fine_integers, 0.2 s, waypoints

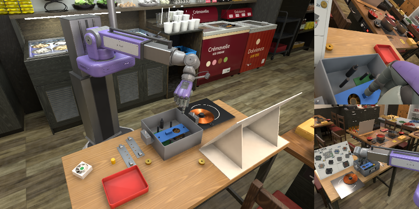R 710 37 142, 1 1 -100, 31 -95 -1, 25, tips 15 17 122, 15 78 123, 6 36 87, -9 32 78, -19 32 70. Base. Camera 1161 -621 668, -59 60 -54, 71 70 0
70959,3666,14228,-30944,-4978,-190,2489,1480,1723,12203,1505,7809,12300,616,3615,8662,-881,3151,7833,-1851,3208,7045,0,0,0

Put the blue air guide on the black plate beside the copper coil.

70609,-2017,13237,-31408,-213,-8,2472,1549,1776,12203,1462,7772,12299,607,3631,8685,-843,3115,7806,-1815,3238,7107,-2,1,-1
